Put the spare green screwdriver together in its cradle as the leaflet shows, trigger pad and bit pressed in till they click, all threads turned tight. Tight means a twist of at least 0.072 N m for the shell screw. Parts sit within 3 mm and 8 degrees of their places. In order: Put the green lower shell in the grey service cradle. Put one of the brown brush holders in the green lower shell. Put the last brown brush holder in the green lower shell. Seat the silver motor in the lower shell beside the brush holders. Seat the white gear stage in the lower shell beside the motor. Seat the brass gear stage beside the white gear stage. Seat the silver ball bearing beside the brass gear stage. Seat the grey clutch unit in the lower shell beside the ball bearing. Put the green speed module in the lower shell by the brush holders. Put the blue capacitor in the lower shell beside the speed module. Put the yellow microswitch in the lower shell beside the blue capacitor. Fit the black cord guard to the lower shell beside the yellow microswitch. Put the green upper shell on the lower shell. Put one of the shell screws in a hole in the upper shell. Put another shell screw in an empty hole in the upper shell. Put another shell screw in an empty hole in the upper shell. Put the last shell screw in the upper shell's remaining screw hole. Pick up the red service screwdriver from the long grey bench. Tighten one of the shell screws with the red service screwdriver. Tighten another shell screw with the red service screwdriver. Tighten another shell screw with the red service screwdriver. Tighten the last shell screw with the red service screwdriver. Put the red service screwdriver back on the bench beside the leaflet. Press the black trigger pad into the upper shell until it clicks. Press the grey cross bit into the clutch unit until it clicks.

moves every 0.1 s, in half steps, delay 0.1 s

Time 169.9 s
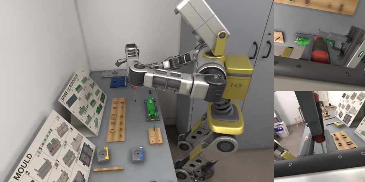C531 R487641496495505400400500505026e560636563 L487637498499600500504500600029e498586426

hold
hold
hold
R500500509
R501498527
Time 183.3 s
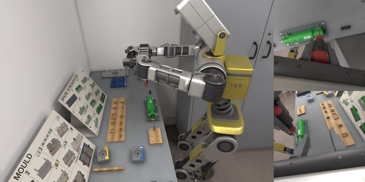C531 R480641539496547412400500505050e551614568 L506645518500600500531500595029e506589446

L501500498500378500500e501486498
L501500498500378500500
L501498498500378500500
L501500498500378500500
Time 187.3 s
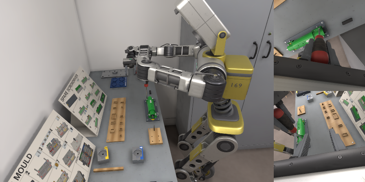C531 R480641539496547412400500505050e551614568 L506646518500600500569500572029e505590446

L500506500500558500500
hold
hold
hold
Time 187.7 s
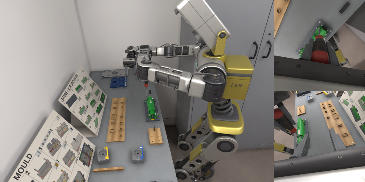C531 R480641539496547412400500505050e551614568 L506646518500600500589500545029e505591446

L500496500
L500488500500496500500
L500488500500464500500
L500494500500428500500
L498498499500400500500
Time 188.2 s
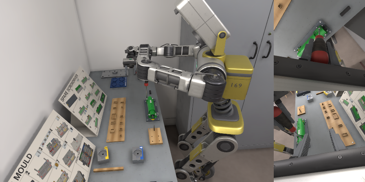C531 R480641539496547412400500505050e551614568 L506645518500600500580500560029e505590446

L498500499500386500500
L499500497500380500500e501488503
L501500498500378500500
L501498498500378500500
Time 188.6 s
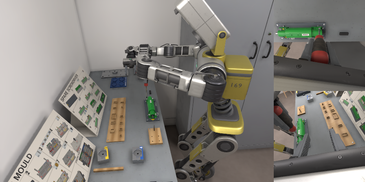C531 R480641539496547412400500505050e551614568 L506645518500600500509500600029e505588446

L501500498500378500500
L500500500500378500500
L500500500500380500500
L501500498500380500500
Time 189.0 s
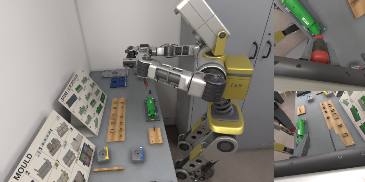C531 R480641539496547412400500505050e551614568 L506645518500600500428500569029e506587446

L501500498500378500500
L503498499500378500500
L502498501500378500500
L502500501499378502500
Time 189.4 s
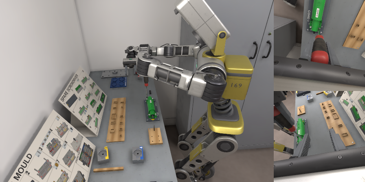C531 R480641539496547412400500505050e551614568 L506645518500600500401500487029e506585446

L502500501499378502500
L502500501500378500500e505480502
L500500500500378500500
L500498500500378500500
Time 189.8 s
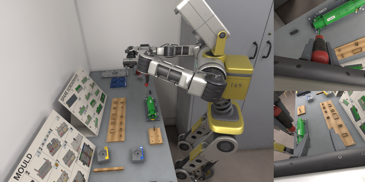C531 R480641539496547412400500505050e551614568 L506645518500600500449500414029e507582446

L501498503500380500500
L501500503500392500500
L500502500499408502500
L500508500500444500500
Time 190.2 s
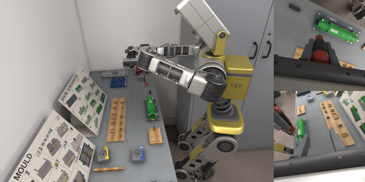C531 R480641539496547412400500505050e551614568 L507645518500600500529500404029e508579447

L500516500500486500500
L500512500500534500500
L501506498500574500500
L499506497500602500500
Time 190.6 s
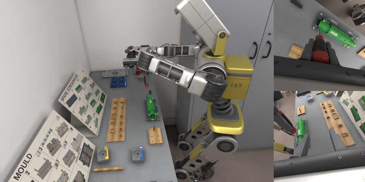C531 R480641539496547412400500505050e551614568 L507646518500600500528500404029e508579447

L499506497500616500500
L499506497500622500500
L499506497500624500500
L498506499498624499500
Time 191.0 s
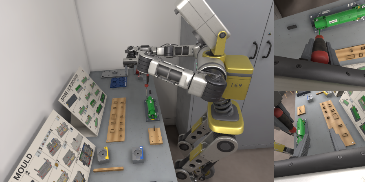C531 R480641539496547412400500505050e551614567 L507646518500600500447500415029e507582446

L498506499498624499500
L498506499500624500500
L498506499500624500500
L498506499500624500500
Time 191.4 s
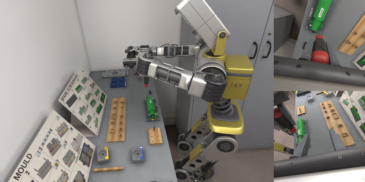C531 R480641539496547412400500505050e551614568 L506646518500600500401500488029e506585446

L498506499500624500500
L497506501500624500500
L499506502498624499500
L499506502498624499500
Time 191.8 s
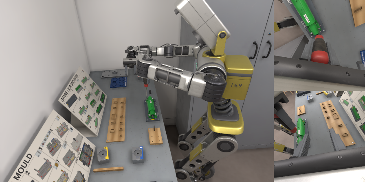C531 R480641539496547412400500505050e551614568 L506646518500600500429500570029e505587446

L500506500500624500500
L500506500500624500500
L500506500500624500500
L501506503498624499500
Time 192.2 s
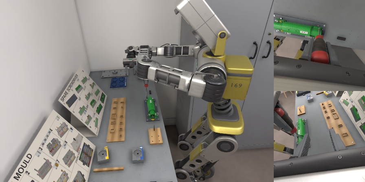C531 R480641539496547412400500505050e551614568 L506646518500600500511500599029e505589446

L502506501498622499500
L502506501500612500500
L500506500500594500500
L500506500498558499500
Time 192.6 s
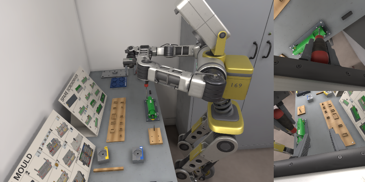C531 R480641539496547412400500505050e551614568 L506647518500600500581500559029e505590446

hold
L500506500500506500500
hold
hold
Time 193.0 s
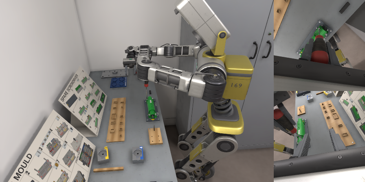C531 R480641539496547412400500505050e551614568 L506647519500600500590500544029e506590447

L500496500
L501488498500494500500
L501488498500462500500
L500494500500428500500
L498500499500400500500
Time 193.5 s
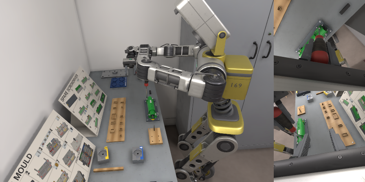C531 R480641539496547412400500505050e551614568 L506645518500600500584500554029e505589446

L498500499500386500500
L498500499500380500500
L500498500500378500500
L501500498500378500500
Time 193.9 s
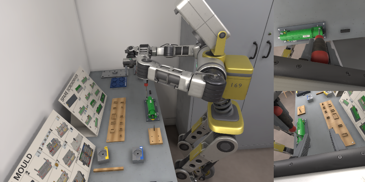C531 R480641539496547412400500505050e551614568 L506645518500600500520500598029e506588446

L501500498500380500500e502484501
L499500497500378500500
L501498498500378500500
L501498498500378500500
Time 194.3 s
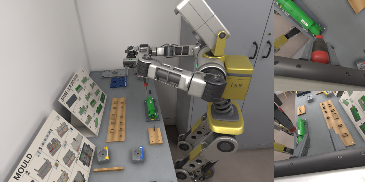C531 R480641539496547412400500505050e551614568 L506645518500600500436500577029e506586446

L501500498499378502500
L503500499499378502500
L502500501500378500500
L502498501502378501500
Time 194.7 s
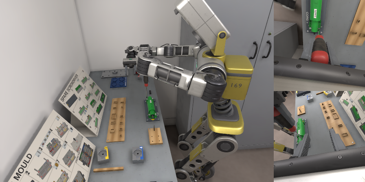C531 R480641539496547412400500505050e551614568 L506645518500600500400500498029e506584446

L502500501500380500500
L502500501500380500500
L502500501500378500500
L502498501500378500500
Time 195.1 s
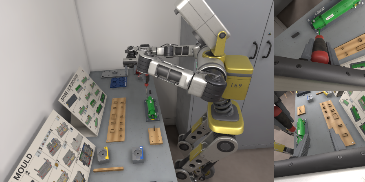C531 R480641539496547412400500505050e551614568 L506645518500600500439500421029e507582446

L501500503500380500500
L499500502500390500500
L499500502500408500500
L500508500500444500500
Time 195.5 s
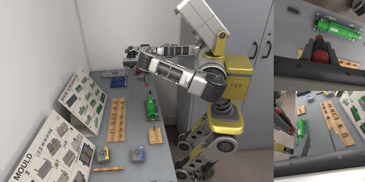C531 R480641539496547412400500505050e551614568 L507645518500600500521500402029e508579447

L500516500500486500500
L501512498500536500500
L501506498500574500500
L499506497500600500500
